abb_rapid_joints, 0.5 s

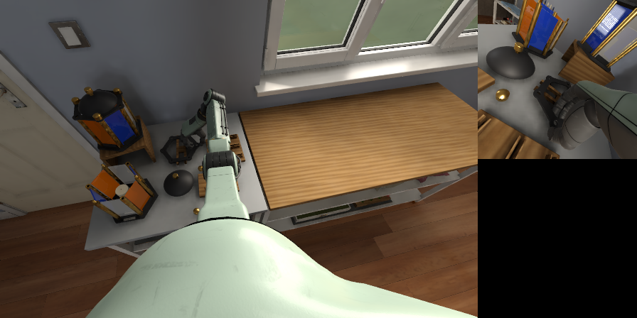R joints 3 49 44 35 -95 -90, 735 84 768, 0 -3 -100, 0 100 -3, 27, tips 20 35 148, 30 81 150, 8 82 149, -13 49 72. Torso joints 540. Base. Camera 101 -13 1509, 56 -10 -82, -18 -98 0
MoveAbsJ [2.7,49.2,44.4,35.2,-94.5,-90.0], vmax, fine, tool0;
g_MoveTo 27.3;
Set_thumb [19.7,35.2,147.9];
Set_index [30.2,81.4,149.6];
Set_middle [8.0,82.0,149.1];
Set_ring [-13.4,48.8,72.3];
Set_torso [540.1];
Set_base [0.0,0.0,0.0];

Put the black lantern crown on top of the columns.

MoveAbsJ [2.6,49.1,48.7,35.3,-97.9,-87.6], vmax, fine, tool0;
g_MoveTo 12.6;
Set_thumb [21.7,56.9,141.2];
Set_index [29.3,69.9,146.7];
Set_middle [7.2,71.4,145.5];
Set_ring [-13.5,50.4,68.4];
